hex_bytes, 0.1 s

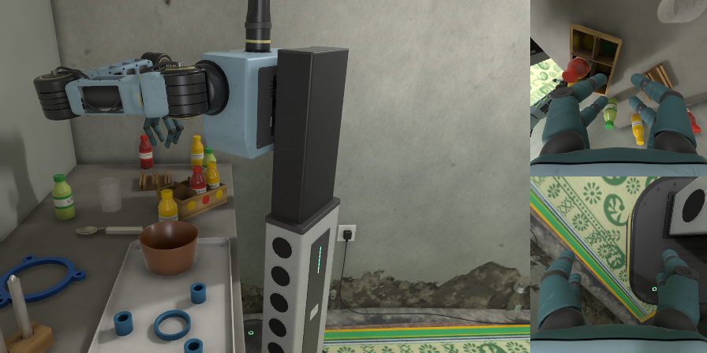R 180 928 1172, 20 97 -14, -56 0 -83, 112, tips 19 -66 131, 19 66 131, -19 66 131, -19 -66 131. L -292 351 1124, 3 100 3, -91 2 41, 31, tips 19 24 131, 19 -24 131, -19 -23 131, -19 23 131. Base. Camera 1359, 1 38 93, 100 -3 0

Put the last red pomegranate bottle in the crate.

8008008008008008000008008008008008008008008008008008008008029218247ED7FA748B7B800800800800800800800800800800800800800800800
